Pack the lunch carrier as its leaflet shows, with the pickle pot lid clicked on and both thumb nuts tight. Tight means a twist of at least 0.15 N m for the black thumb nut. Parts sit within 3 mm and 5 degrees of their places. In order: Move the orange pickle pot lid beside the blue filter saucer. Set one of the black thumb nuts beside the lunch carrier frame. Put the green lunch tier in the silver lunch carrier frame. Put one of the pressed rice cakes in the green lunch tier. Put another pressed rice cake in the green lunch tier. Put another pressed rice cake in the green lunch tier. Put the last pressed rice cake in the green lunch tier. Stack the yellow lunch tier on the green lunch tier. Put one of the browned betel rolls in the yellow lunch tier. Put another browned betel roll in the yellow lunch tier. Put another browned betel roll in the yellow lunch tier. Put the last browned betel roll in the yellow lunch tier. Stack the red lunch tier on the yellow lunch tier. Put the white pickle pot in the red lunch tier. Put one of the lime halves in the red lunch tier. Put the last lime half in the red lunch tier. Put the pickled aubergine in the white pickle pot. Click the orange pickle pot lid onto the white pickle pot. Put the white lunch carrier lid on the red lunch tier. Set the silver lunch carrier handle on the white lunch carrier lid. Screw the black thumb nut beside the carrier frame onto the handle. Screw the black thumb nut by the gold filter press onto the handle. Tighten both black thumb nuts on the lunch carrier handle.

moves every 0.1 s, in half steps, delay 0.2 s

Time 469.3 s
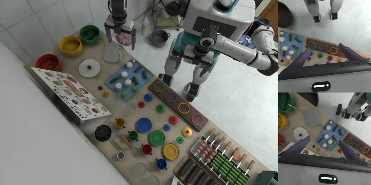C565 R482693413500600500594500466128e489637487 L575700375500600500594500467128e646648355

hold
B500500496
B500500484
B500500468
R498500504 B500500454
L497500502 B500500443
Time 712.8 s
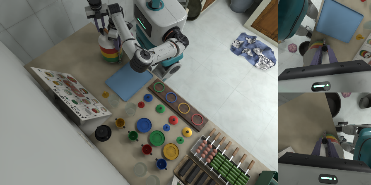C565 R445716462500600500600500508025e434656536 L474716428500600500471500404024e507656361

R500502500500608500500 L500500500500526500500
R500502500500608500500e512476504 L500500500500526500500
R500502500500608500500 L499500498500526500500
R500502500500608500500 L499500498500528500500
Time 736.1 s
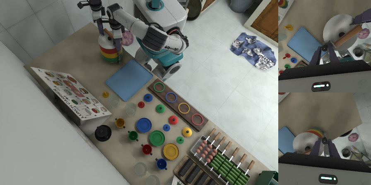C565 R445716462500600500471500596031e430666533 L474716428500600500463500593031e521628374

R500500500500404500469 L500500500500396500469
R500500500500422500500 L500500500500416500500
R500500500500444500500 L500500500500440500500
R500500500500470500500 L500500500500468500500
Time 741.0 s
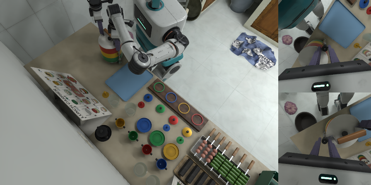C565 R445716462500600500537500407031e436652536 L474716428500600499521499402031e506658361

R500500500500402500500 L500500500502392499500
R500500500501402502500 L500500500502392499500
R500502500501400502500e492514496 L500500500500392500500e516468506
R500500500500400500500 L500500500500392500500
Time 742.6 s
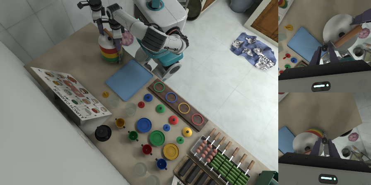C565 R445716462500600500472500596031e430666533 L474716428500600500462500593031e520629373

R500500500500404500469 L500500500500398500469
R500500500500422500500 L500498500498416501500
R500500500500444500500 L500498500500438500500
R500500500500470500500 L500500500500468500500
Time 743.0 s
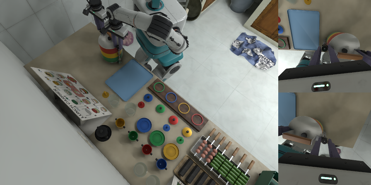C565 R445716462500600500415500552031e429669532 L474716428500600500408500538031e525621381

hold
hold
R500500500500522500500 L500500500500524500500
R500500500500546500500e503488505 L500500500500550500500
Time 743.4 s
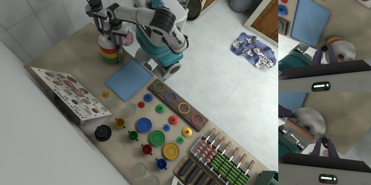C565 R445716462500600500406500535025e429670532 L474716428500600500402500518025e526620382

R500500500500566500500 L500500500500574500500
R500500500500582500500 L500500500500590500500
R500500500500588500500 L500500500500598500500
R500500500500588500500e504484507 L500500500500600500500
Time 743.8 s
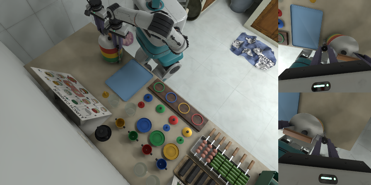C565 R445716462500600500427500568025e429668533 L474716428500600500419500558025e523625376

R500500500500590500500 L498500501499600498500
R500500500500590500500 L498500501499598498500
R500500500500590500500e506484506 L498500501502598499500e483532478
R500500500500590500500 L498500501502600499500
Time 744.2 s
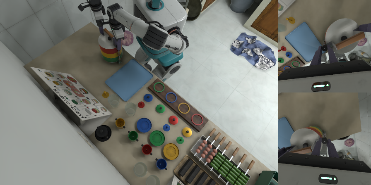C565 R445716462500600500487500599025e430665534 L474716428500600499482501598025e518633370

R500500500500590500500 L498500501502600499500
R500500500500590500500 L498500501502600499500
R500500500500588500500e508482504 L499500503503600501500e486530485
R500500500500588500500 L499500503503600501500
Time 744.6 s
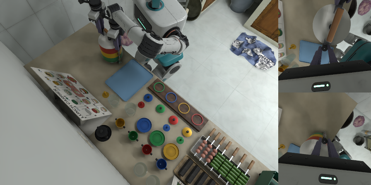C565 R445716462500600500553500585025e431662534 L474716428500600499555501584025e514640365

R500500500500590500500 L499500503500600500500
R500500500500590500500 L499500503500600500500
R500500500500590500500e507482503 L499500503502600499500e487528492
R500500500500590500500 L499500503502600499500
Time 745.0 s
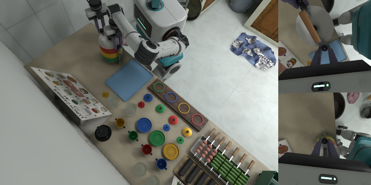C565 R445717462500600500595500532025e432659535 L474716428500600499597500522025e511647363

R500500500500590500500 L500500500500600500500
R500500500500590500500e508482502 L500502500500600500500
R500500500500590500500 L500502500500602500500
R500500500500588500500 L500502500498600501500e488522500
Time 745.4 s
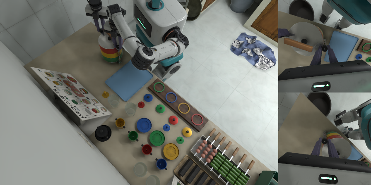C565 R445717462500600500594500465025e434655536 L474716428500600500586500449025e508654361

R498500501500574500500 L501500502498582501500
R500500500500556500500 L501500502500560500500
R500500500500530500500 L500500500500534500500
R500500500500510500500 L498500501500512500500
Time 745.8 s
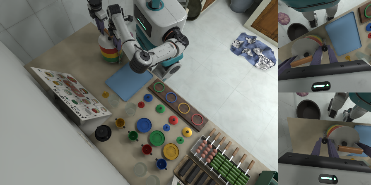C565 R445717462500600500558500419026e435652536 L474716428499600500537500407026e506658361

hold
hold
hold
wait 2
R500500500500514500500 L498500501500516500500
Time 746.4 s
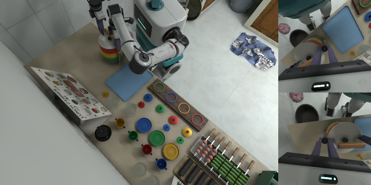C565 R445717462500600500551500414025e435652536 L474716428500600500527500404025e506658361

R500500500500530500500e506490501 L498500501500530500500
R500500500500536500500 L499500503500534500500
R500500500500534500500 L501500502500532500500
R500500500500522500500 L501500502500520500500
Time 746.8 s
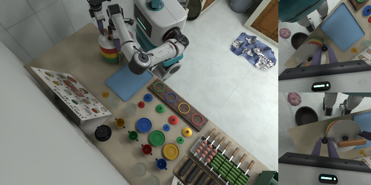C565 R445717462500600500536500407025e436651536 L474716428500600499510499401025e505660361

hold
hold
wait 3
R500500500499500498515 L498500501502502499515
hold
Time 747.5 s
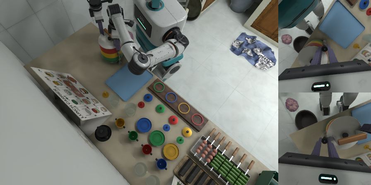C565 R445717462500600500527500404025e436650536 L474716428500600499502499400024e505661361

hold
hold
hold
hold
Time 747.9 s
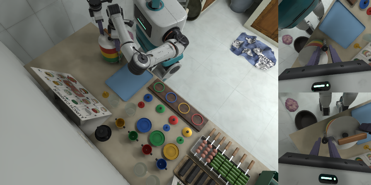C565 R445717462500600500527500404040e436651537 L474716428500600500501500400039e505661361

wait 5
R500500500500500500460 L500500500500500500461
hold
hold
hold
hold
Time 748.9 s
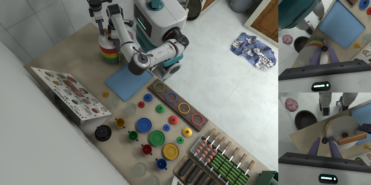C565 R445717462500600500527500404040e436651537 L474716428500600500501500400025e505661361

hold
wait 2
R500500500500504500500
R500500500500512500500
R500500500500518500500
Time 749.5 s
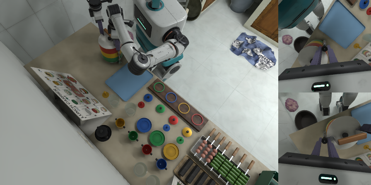C565 R445717462500600500527500404025e436651537 L474716428500600500501500400024e505661361

R500500500500520500500
R500500500500516500500
hold
hold
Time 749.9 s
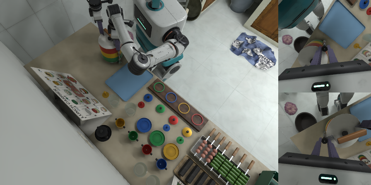C565 R445717462500600500515500401025e437650537 L474716428500600500501500400024e505661361

R500500500500502500500
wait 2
R500500500500500500515 L501500502501500502515
hold
L501500502500500500500
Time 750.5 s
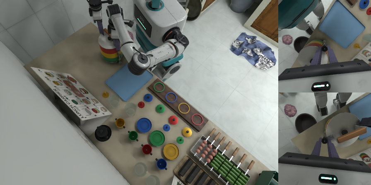C565 R445717462500600500514500401025e437650537 L474716428500600500501500400024e505661361

hold
hold
hold
hold
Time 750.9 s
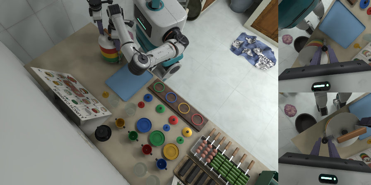C565 R445717462500600500514500401040e437650537 L474716428500600500501500400040e505661361

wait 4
R500474500 L500478500
R497448502e512478504 L501452497
R479438516 L510438479e525464491
R458440530 L520438458e549450477
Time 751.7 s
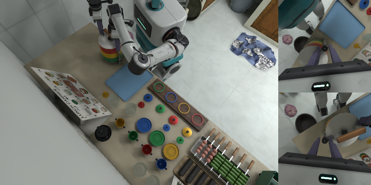C565 R445713462500600500514500401040e438648537 L474713428500600500501500400039e505658361

R441452541 L529450442e560464463
R434464546 L534464435e563478458
R443476540 L529476442e560480468
R459484529 L521484460e543486479
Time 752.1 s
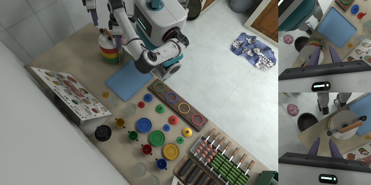C565 R435701469501600500514499401040e440648544 L479701418500600500501500400039e518651354

R479492516 L511490481
hold
hold
hold
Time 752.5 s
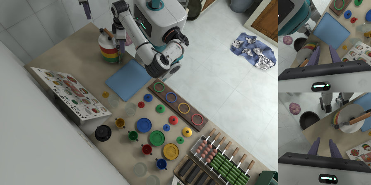C565 R427698474501600500514500401040e441650546 L483698411500600500501500400039e524649351

hold
hold
hold
hold
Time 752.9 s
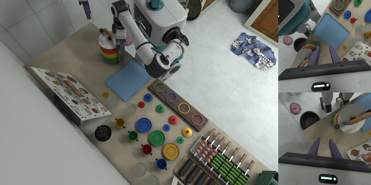C565 R427698474500600500514500401040e441649546 L483698411500600500501500400039e524649351

hold
hold
hold
hold
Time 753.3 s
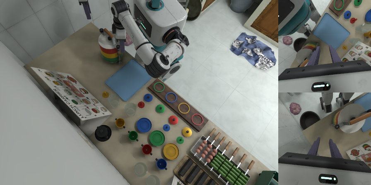C565 R427698474500600500514500401040e441649546 L483698411500600500501500400039e524649351

hold
hold
hold
hold
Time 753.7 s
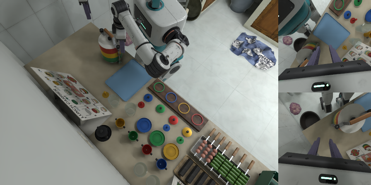C565 R427698474500600500514500401040e441649546 L483698411500600500501500400039e524649351

done
